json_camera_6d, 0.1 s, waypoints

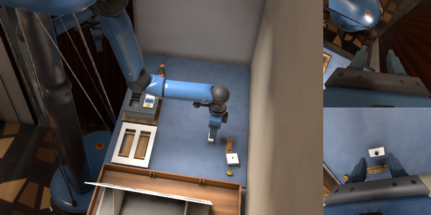R 223 98 1668, 0 66 75, 22 -73 64, 56. L -317 -313 1959, 0 66 75, -27 -72 64, 53. Base. Camera 2214, 0 -66 -75
{"right": {"position": [0.223, 0.098, 1.668], "rotation": [-0.976, -0.165, 0.141, 0.217, -0.734, 0.643], "gripper": 0.056}, "left": {"position": [-0.317, -0.313, 1.959], "rotation": [-0.963, 0.199, -0.180, -0.268, -0.724, 0.636], "gripper": 0.053}, "base": [0.000, 0.000, 0.000]}

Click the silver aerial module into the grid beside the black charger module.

{"right": {"position": [0.215, 0.110, 1.685], "rotation": [-0.976, -0.164, 0.141, 0.216, -0.734, 0.644], "gripper": 0.056}, "left": {"position": [-0.317, -0.313, 1.959], "rotation": [-0.963, 0.199, -0.180, -0.268, -0.724, 0.636], "gripper": 0.053}, "base": [0.000, 0.000, 0.001]}
